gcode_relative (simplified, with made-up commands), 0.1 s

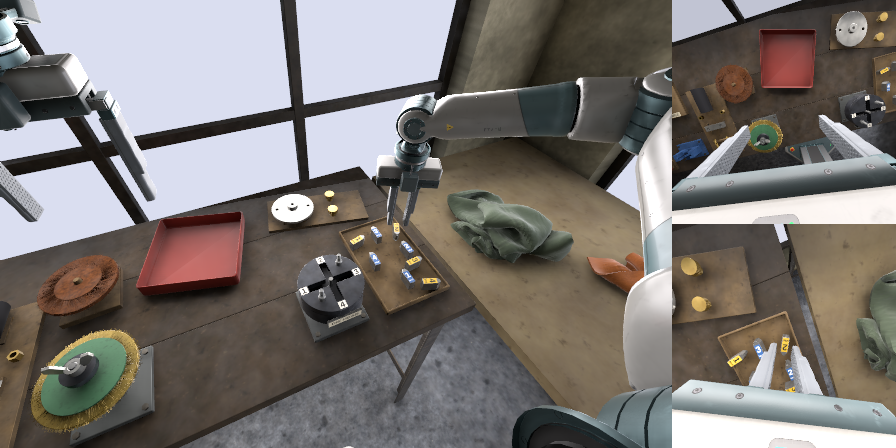R 592 -324 865, 0 0 -100, -37 -93 0, 27. L 519 197 1123, 0 0 -100, 0 -100 0, 128. Base. Camera 133 -24 1389, 67 -20 -72, -29 -96 0

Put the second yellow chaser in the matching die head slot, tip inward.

T1 G91 G1 X-0.1 Y-0.1 Z-8.2
